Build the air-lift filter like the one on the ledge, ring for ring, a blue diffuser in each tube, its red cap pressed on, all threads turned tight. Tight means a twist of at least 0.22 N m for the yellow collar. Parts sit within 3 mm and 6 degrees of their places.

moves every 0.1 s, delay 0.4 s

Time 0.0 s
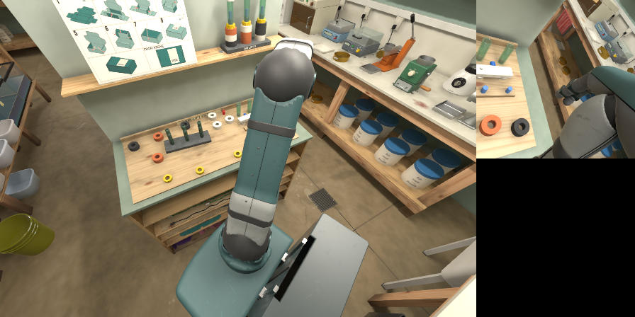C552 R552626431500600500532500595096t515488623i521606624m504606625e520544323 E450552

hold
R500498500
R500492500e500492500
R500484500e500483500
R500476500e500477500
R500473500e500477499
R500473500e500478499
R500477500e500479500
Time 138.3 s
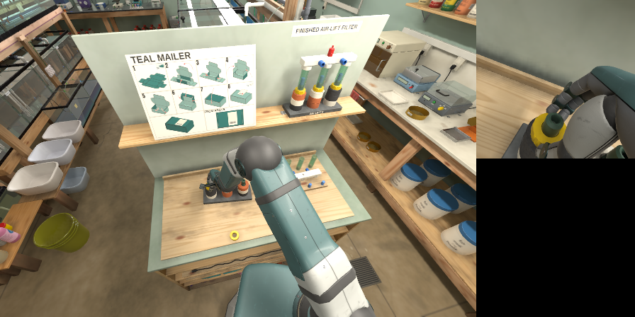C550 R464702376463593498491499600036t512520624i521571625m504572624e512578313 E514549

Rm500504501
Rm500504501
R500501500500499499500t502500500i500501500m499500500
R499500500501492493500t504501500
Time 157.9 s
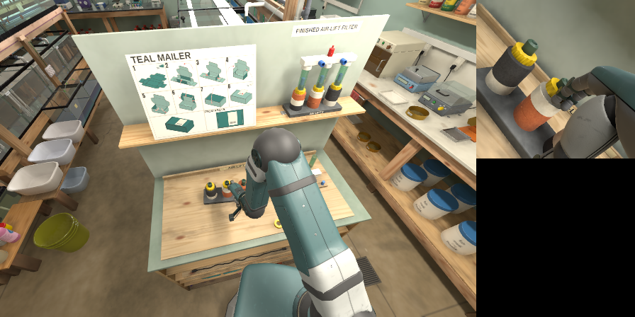C550 R495705361489596524460474588079t515499624i522593626m505594625e520574315 E514549

R491501497499498500500i499500500m501504500
R490501498500498500500i500499501m501505500
R489501500500497500500m502506500
R489501501i500499500
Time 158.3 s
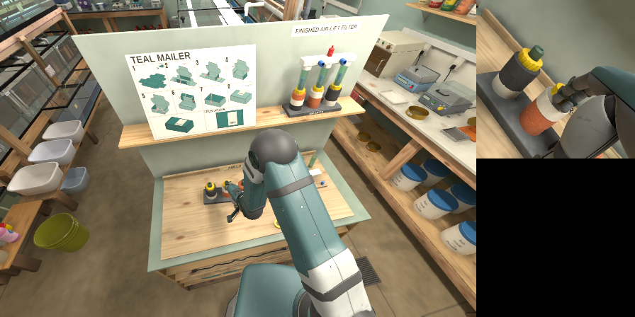C550 R492705360488596524458474587080t515499624i522596625m503591625e518574314 E514549

R489501503499498499500m501508500
R490501505
R491500507500499500500m499508500
R492501508
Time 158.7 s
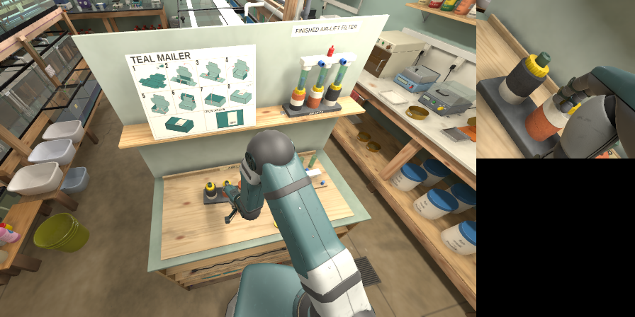C550 R489705360488596524456473586079t515499624i521595626m504591625e517574314 E514549

R493501509
R495500510m498505499
R497500510
R498500510
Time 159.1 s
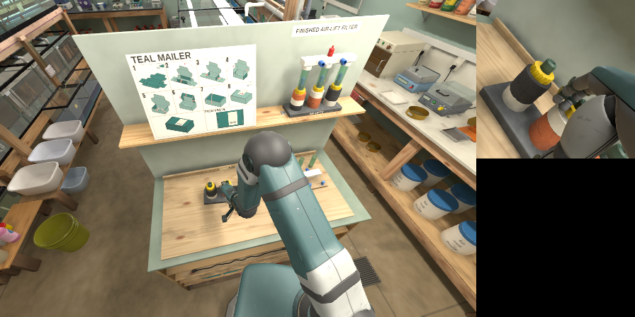C550 R486705361488596523454474585080t515499624i521595625m506594626e516575313 E514549

R500500510m498501500
R501500510500501500500
R503500509m498498500
R503500509500502500500m499497500
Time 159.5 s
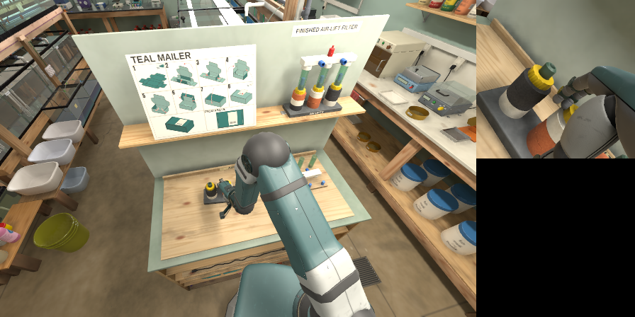C550 R483705365488597523454474585083t515499624i521595625m505598625e515576314 E514549

R505500508m499497500
R506500507500502500500m499497500
R507500505500502500500m500496500
R507500504500502500500m500496501
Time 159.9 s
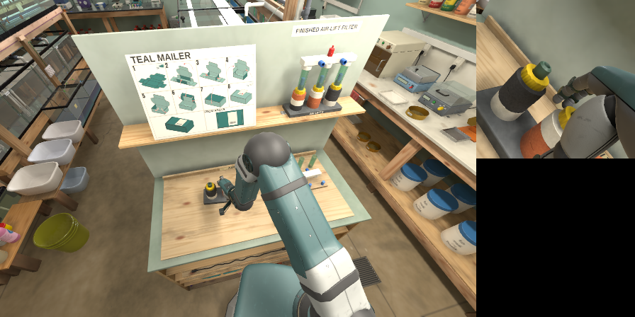C550 R484705368488597523455474585083t515499624i521595625m504598625e516576314 E514549

R508500504500502500500m500496501
R508500503m500495501
R508500502500502500500
R508500502m500495500
